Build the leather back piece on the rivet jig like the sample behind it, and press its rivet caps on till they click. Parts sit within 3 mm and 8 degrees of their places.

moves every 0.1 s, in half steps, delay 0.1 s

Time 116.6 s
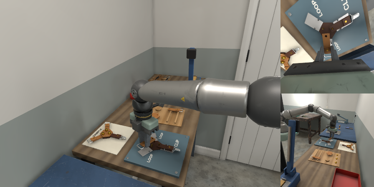C524 R499617387500600500565499424021e562539325

R497514494
hold
hold
hold
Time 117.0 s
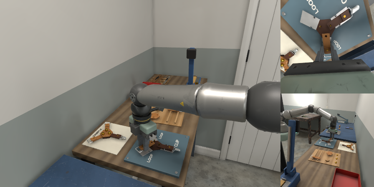C524 R498619386500600500562499421021e561541325

R501504501
R501508501500498500500
R500512500
R500514500
R500516500
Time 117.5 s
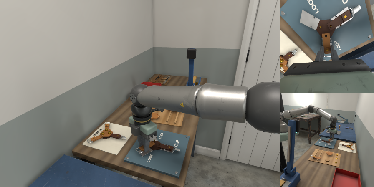C524 R498621386500600500562499422021e561542325

R500514500
R500512500
R500508500
hold
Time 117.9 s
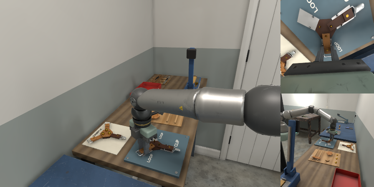C524 R498624386500600500563499422021e561544325

hold
R500500500500500500510
R500500500500500500508
hold
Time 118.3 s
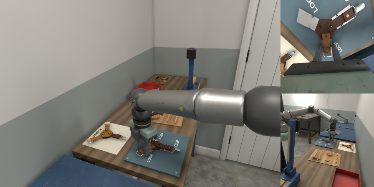C524 R498624386500600500562499422031e561544325

hold
hold
hold
R500488500
R503474503500498500500
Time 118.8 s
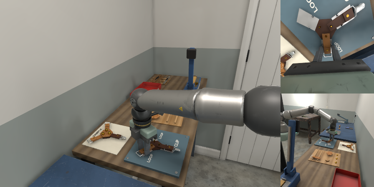C524 R498624386500600500562499422029e561544325

R510472516500488500500
R518478530500476500509
R529482547500464500500
R538486561500452500500
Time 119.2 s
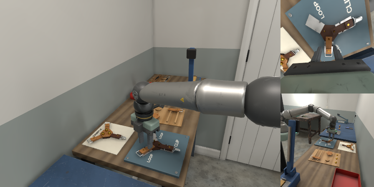C524 R501618390500600500572500431038e561540326

R543490570500446500500
R545492574500444500500e495482538
R546494573500442500500e495482541
R546496573500442500500
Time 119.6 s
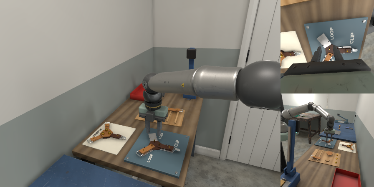C524 R510616406500600500594500465038e561534334

R547496574500442500500
R545498574501444499500
R545498574503444500500
R545498571500442500500
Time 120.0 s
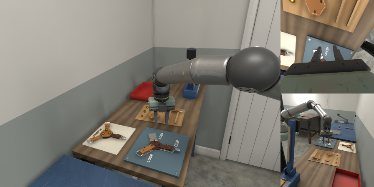C524 R520615422501600500600499508038e561529345

R546498573500442500500
R545500574500442500500
R545502574500444500500
R545502574500444500500
